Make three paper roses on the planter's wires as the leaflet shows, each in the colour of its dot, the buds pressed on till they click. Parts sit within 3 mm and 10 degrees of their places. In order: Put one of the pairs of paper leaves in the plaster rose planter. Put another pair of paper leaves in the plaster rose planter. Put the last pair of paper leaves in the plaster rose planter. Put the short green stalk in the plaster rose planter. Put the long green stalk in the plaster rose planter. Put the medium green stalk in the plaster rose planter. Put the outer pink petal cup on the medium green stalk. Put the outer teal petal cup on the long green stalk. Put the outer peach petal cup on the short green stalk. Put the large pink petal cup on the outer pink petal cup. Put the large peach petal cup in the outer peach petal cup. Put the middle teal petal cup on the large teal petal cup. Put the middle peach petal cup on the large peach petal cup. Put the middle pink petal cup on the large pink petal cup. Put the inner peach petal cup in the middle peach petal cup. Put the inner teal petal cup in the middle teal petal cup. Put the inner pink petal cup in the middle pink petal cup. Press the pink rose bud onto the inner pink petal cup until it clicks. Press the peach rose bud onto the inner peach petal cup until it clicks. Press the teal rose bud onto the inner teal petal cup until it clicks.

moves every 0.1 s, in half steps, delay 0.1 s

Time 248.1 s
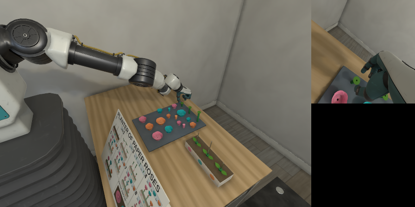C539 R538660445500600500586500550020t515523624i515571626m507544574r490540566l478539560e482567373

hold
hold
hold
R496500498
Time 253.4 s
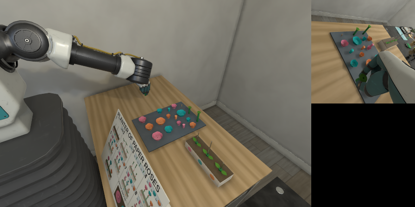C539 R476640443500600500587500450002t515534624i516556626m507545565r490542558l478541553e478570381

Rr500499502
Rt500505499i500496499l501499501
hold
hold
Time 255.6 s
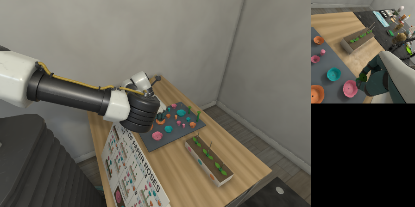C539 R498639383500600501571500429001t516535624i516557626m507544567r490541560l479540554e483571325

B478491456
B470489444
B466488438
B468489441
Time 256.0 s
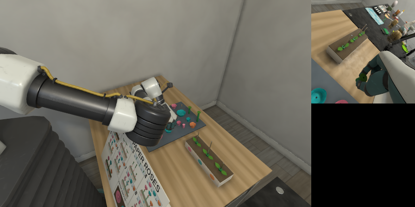C539 R512641363500600499562499422001t516535624i516557626m507544567r490541560l479540554e491569304

B474491452
B483494467
hold
hold
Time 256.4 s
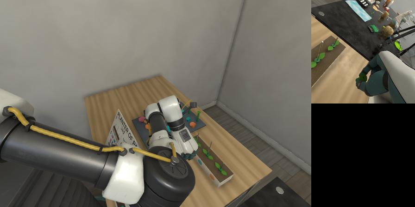C539 R525640328500600501550501413001t516535624i516557626m507544567r490541560l479540554e495570275

hold
hold
hold
hold
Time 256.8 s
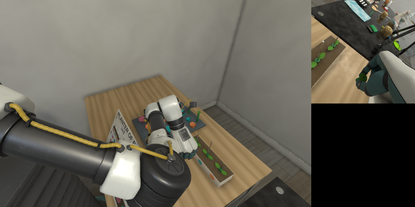C539 R524640330500600500550500413001t516535624i516557626m507544567r490541560l479540554e495570275

hold
hold
Rt499504499i501495499m500500501r500500501l500500501
hold
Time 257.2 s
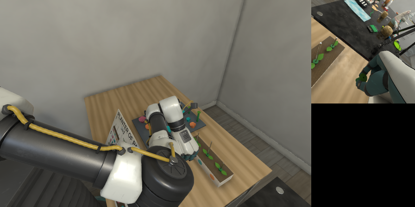C539 R525640329500600500550500413001t516535624i516557626m507544567r490541560l479540554e495569275

hold
R506492501
R515488502
R535482504
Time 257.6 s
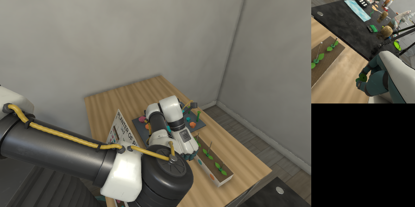C539 R525640329500600500550500413001t515534624i516557626m507544568r490541561l478540555e496569275

R553480505
R576476504
R587476499
R593478491
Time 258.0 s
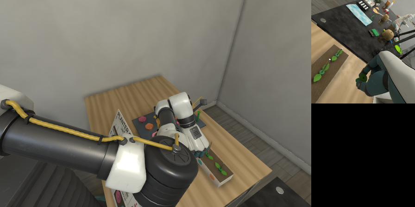C539 R536637330500600500550500413001t515534624i516556626m507544568r490541561l478540555e498565278

R591482483
R579488479
R562496478t501506498i501494498r500500499
R539504483i501493498m500500499l500500499
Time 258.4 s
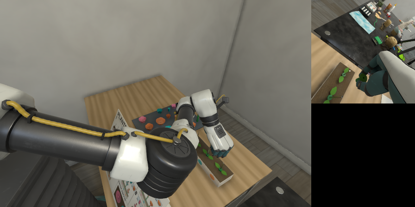C539 R556634327499600500550500413001t515534624i516556626m507544568r490541561l478540555e498566283

R520510487t501507498r500501498l500501498
R506510494i501494498m500500498
R499508498t500505499i500496499m500500499l501500500
Rm500500501r500500501
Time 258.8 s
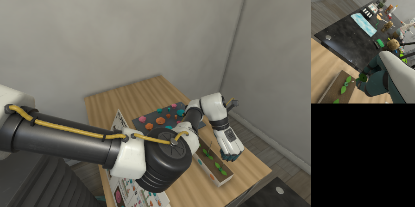C539 R562636325500600500550500413001t515534624i516556626m507544567r490542559l478541553e496569286

Rt501505499
Ri501495498l500500501
hold
hold
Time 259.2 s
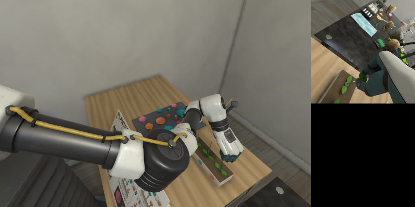C539 R562637325500600500550500413001t515534625i516556626m507544567r490542560l479540554e496570286

hold
R496494498
R495494496
hold
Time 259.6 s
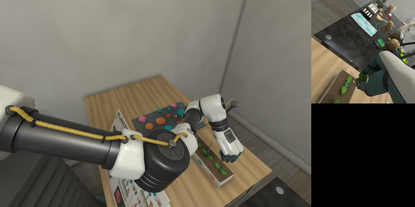C539 R562637324500600500550500413001t516534624i516556626m507544568r490542560l478540555e496570286

hold
hold
R496502498497500499500
R496510498493500500500
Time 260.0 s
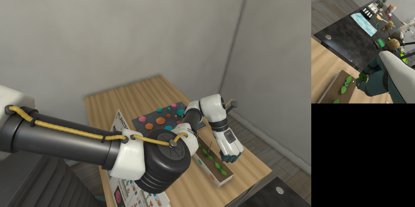C539 R562637324500600500550500413001t516534624i516556626m507544568r490542560l478540555e496570285

R494522499494500499500
R494526502
R496518500
R496508498
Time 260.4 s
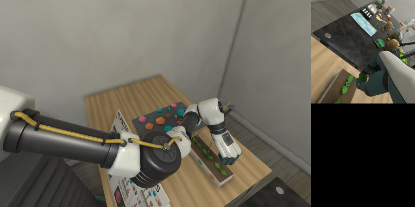C539 R561642324500600497550497413001t516534624i516556626m507544568r490542560l478540555e492576289

R496504498
R496510498
R497526499
R497542499
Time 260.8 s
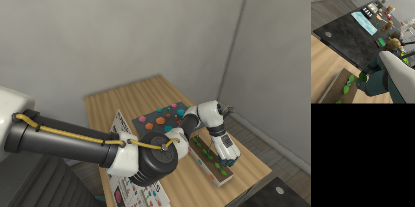C539 R562645324501600497550497413001t516534624i516556626m507544568r490542560l478540555e491578291

R496544500
R496536500
R497522499
R494514499
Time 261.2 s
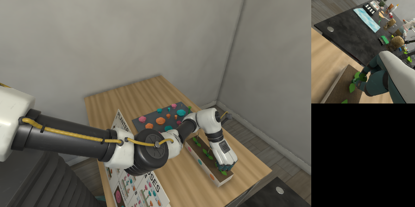C539 R561654324500600497550497413001t516535624i516556626m507544568r490542560l478540555e486583298

hold
hold
hold
Rt500502499i500497499
Rt500499500i500499500
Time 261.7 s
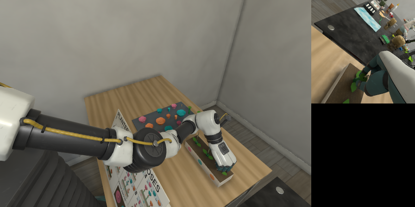C539 R561655324501600497550497413001t516535624i516557626m507544568r490542560l478540555e485584300

Rt500498500i500502500
Rt500496500i500504500
Rt500490500i499512499m500500502r500499502l500500501
Rt500490500i499514499r500498503l500500502
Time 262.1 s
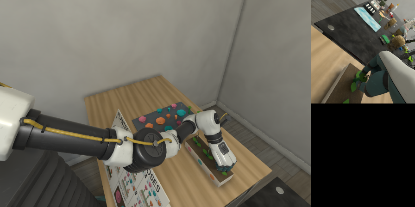C539 R561655324501600497550497413004t516532624i516559626m507544568r490542560l478540555e485584300

Ri499510500m500500502r500498503
Ri500504500m500500502r500499503l500500502
hold
Rm499500502r500500502l500500502
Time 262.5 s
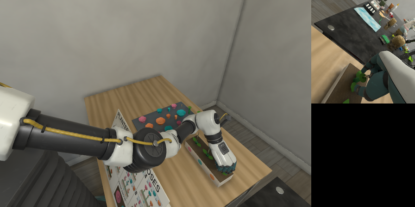C539 R561655324501600497550497413020t515523624i515572625m507544571r490540564l478540557e485584300

R497490499m499500503
R497478499l501499502
R498462497i500499500m500500502
R498446497
R498442497500496500500
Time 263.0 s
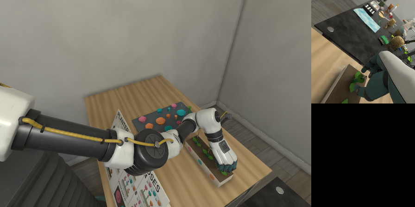C539 R562652324501600497550497413021t515522624i515572625m506544574r490540566l479539560e487583297

R502452496498492501500
R512466493498486501500
R524474489500478500500
R532482487500470500500
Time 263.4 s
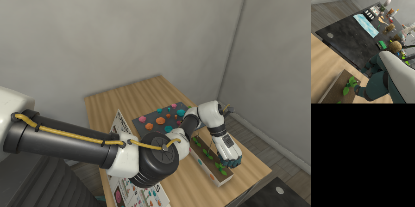C539 R563643323501600496555496416020t515522624i515571625m506544574r490540566l479539560e492577289

R535484485500464500500
R535490485500462500500
R534492486502462499500
R530496488502464499500
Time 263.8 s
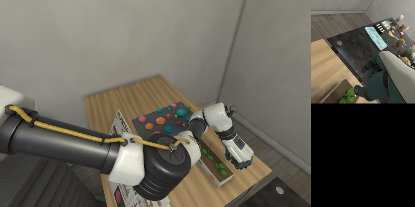C539 R571641320502600496573496432020t515522624i515571625m506544574r490540566l479539560e496569282

R527500490500468500500
R521504492500474500500
R513508494500482500500
R505508497499488498500
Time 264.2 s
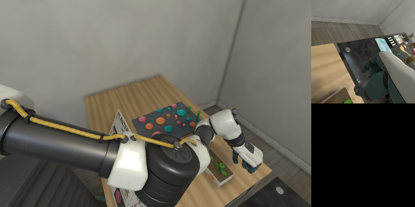C539 R577642318502600497587497451020t515522624i515571625m506544574r490540566l479539560e498565278

R500508500
R497504499
hold
hold
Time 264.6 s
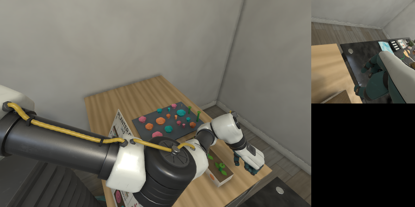C539 R579644318503600497589496456020t515522624i515571625m506544574r490540566l479539560e497568279

hold
B500500505
B502500519
B503499537
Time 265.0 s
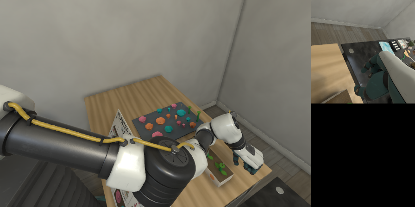C539 R578644320503600497590496456020t515522624i515571625m506544574r490540566l479539560e497568279

R498494504500498500500 B504499551
B505499555
R496494500500500500500 B505499550
B504499538
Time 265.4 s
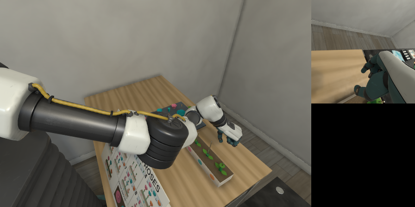C539 R572644351503600498596497471020t515522624i515571625m506544574r490540566l479539560e497568297

B502500519
B501498513
B503493525
B506488543
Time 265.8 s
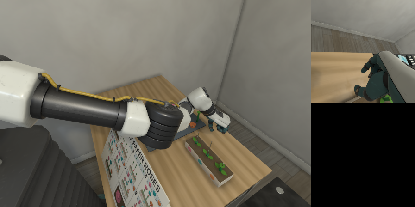C539 R567644365503600498597496477020t515522624i515571625m506544574r490540566l479539560e497567307

B509485554
B509485555
R496498505 B508487547
B505491531
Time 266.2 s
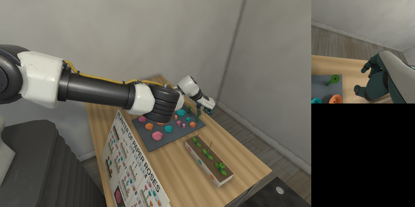C539 R559645399503600499600497492020t515522624i515571625m506544574r490540566l479539560e497568328

R494488490
hold
hold
hold
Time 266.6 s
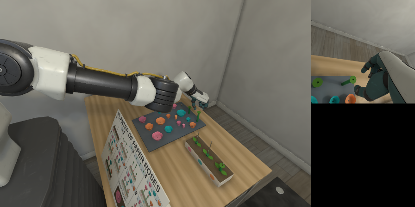C539 R556644406503600498600497496020t515522624i515571625m506544574r490540566l479539560e497567336

hold
hold
hold
hold
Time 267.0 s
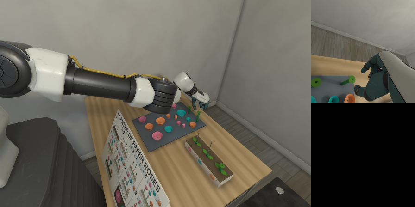C539 R556644405503600499600497496020t515522624i515571625m506544574r490540566l479539560e497567336

hold
hold
R498494501501498502500
R499494506502494503500
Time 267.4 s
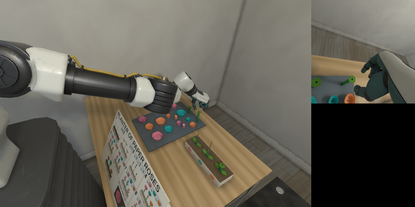C539 R556644405503600499600497496020t515522624i515571625m506544574r490540566l479539560e497567336

R500502507500494504500
R499508506500496504500
R497512502
R497508499
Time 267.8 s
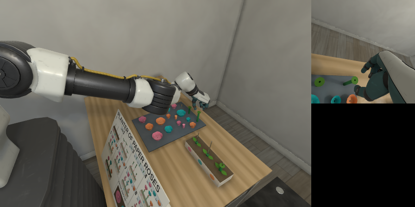C539 R556646407500600500600500499020t515522624i515571625m506544574r490540566l479539560e495569338

R496504498
hold
hold
hold
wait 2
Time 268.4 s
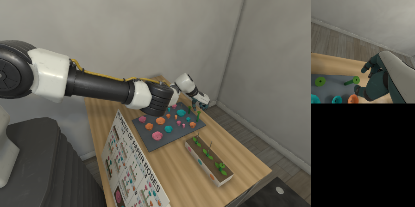C539 R556648407500600500600500499020t515522624i515571625m506544574r490540566l479539560e494572338

R494494499
hold
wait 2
R498506497
R498518497
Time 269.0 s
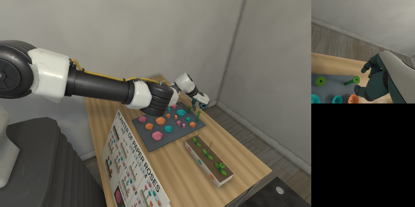C539 R556647407500600500600500499020t515522624i515571625m506544574r490540566l479539560e494571338

R496530498
R494532499
R494526499
R494512499
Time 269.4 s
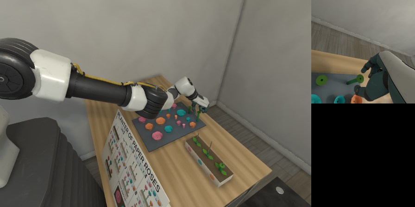C539 R556654407499600500600501499020t515522624i515571625m506544574r490540566l479539560e488577342

R495502496
hold
hold
R496494498
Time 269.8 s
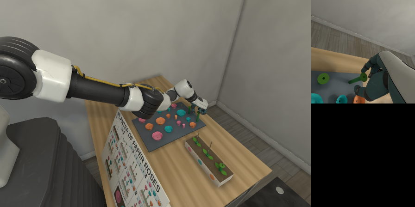C539 R556656407500600500600500499020t515522624i515571625m506544574r490540566l479539560e486579344

hold
R496494498500498500500
hold
hold
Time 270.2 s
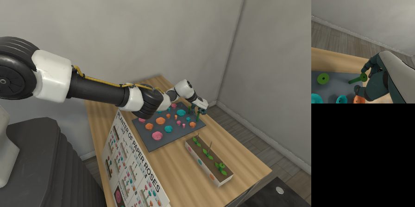C539 R556656407500600500600500499020t515522624i515571625m506544574r490540566l479539560e486579344

hold
hold
Rt500505500i500496500
hold
Rt499505500i499496500
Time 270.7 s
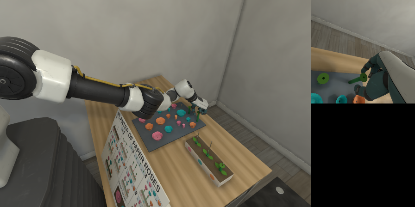C539 R556656407500600500600500500017t516525624i516569625m506544574r490540566l479539560e486579344

Rt499504500i499496500
Rt500504500i500496500
Rt500504500i500495500
Rt500504500i500495500
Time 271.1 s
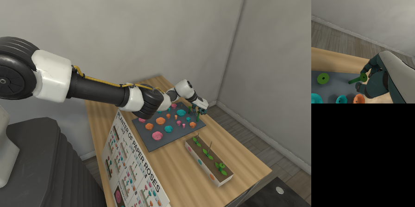C539 R556656407500600500600500500009t515530624i515565625m506544574r490540566l479539560e486579344

Rt500504500i501495500
Rt500504500i501495500
Rt500504500i501495500
Rt500502499i500497499
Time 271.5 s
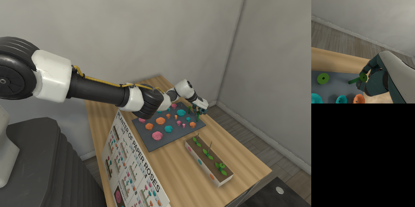C539 R556656407500600500600500500002t515535625i516559626m506544574r490540566l479539560e486579344

Rt501506498i501494498m500500498r500501498l500500498
R496488498t501507498i501493498m500500497r500500497
R496476498m500500497r500500497l501500497
R497462499t500506498m500500497r500500497
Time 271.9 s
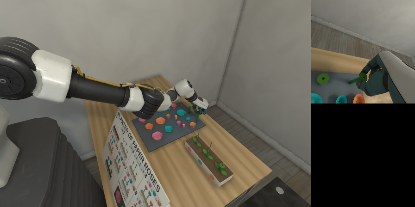C539 R556655407500600500600500500000t515536624i516558626m506544572r490540563l479539558e486579344

R498448504499502498500m500500497r500500497l501500498
R492434514497504495500m500500497r500500497l500500498
R489422531496508493500
R477414543494512494500m500500497r500501498l500500498
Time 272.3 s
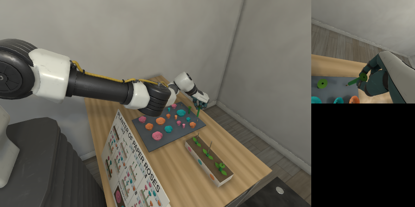C539 R556647409502600499600498499000t515536624i516557626m506544569r491540560l479539555e492573341

R461408551496514498500
R448410549500518500500
R440412543504520502500m500500498r499501499l500501499
R433418533505522504500
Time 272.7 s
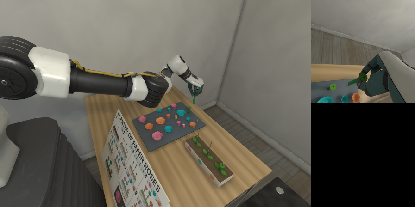C539 R548627420503600497599496487000t515536624i516557626m506544566r491541558l479540553e490570348

R437428521505522504500
R445440511505520504500
R458456501502516503500
R471472495501512502500
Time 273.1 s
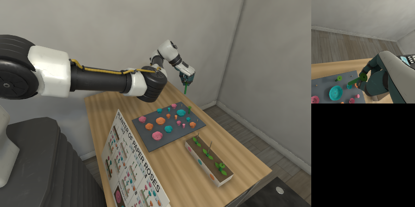C539 R536614425501600500596499472000t515536624i516557626m506544565r490541558l478541553e489567352

R482484495501508502500
R490490495498504501500
hold
hold
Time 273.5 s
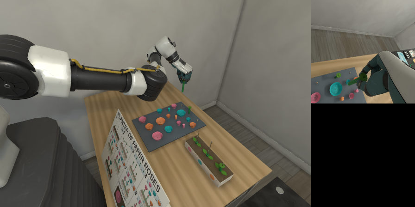C539 R533611425500600500594500467000t515536624i516557626m506544565r490541558l478541553e489567353

hold
hold
hold
R500498496
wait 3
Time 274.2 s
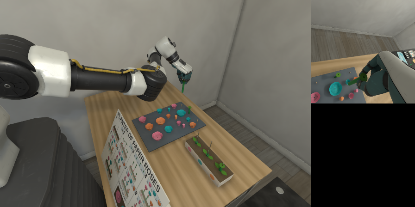C539 R533611425500600500595500467000t515536624i516557626m506544565r490541558l478541553e489567353

B499501496
B497504485
B495509469
B493514454
B490517442
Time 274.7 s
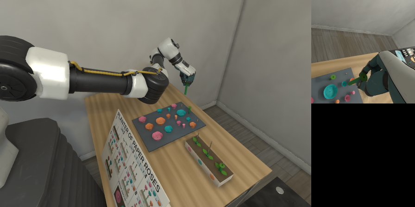C539 R538612417500600499593500463000t515536624i516557626m506544565r490541558l478541553e490567347

B489520434
B489521431
B489521430
B490519436
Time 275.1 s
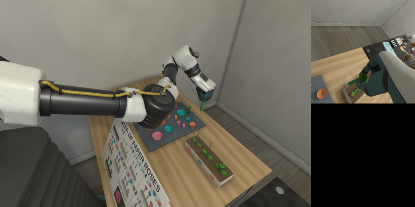C539 R552611378500600499584500446000t515536624i516557626m506544565r490541558l478541553e492567319

Rt502505499r500501499l500501499 B491516446
R499500503500500500500 B493512458
B496507474
hold
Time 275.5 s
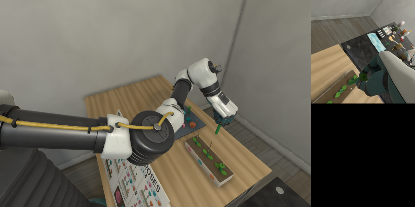C539 R558611343500600500574500433000t516536624i516557626m506544565r490542557l478541552e489567295

hold
hold
hold
hold
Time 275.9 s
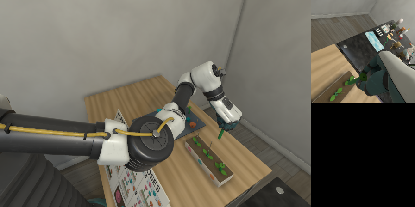C539 R559611340499600500573500432000t516536624i516557626m506544564r490542557l478542552e489567293

Rt500506498i501494497
hold
hold
hold
